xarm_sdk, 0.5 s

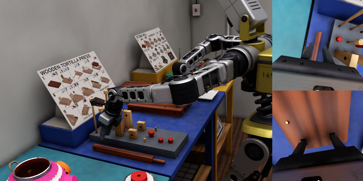R 399 46 38, 0 0 -100, 25 -97 0, 75. L 410 579 89, 41 11 -91, 26 -97 0, 34. Base. Camera -461 1233 643, 67 -67 -33, -72 -69 -9
right.set_servo_cartesian([399.0, 46.4, 37.6, 179.9, -0.1, 14.6])
right.set_gripper_position(581)
left.set_servo_cartesian([409.8, 578.8, 89.0, 180.0, -25.0, 15.0])
left.set_gripper_position(261)
base.move(0.0, 0.0, 0.0)

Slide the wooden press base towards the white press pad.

right.set_servo_cartesian([368.7, 22.5, 39.0, 180.0, -0.1, 14.4])
right.set_gripper_position(502)
left.set_servo_cartesian([409.7, 578.8, 89.1, 180.0, -25.0, 15.0])
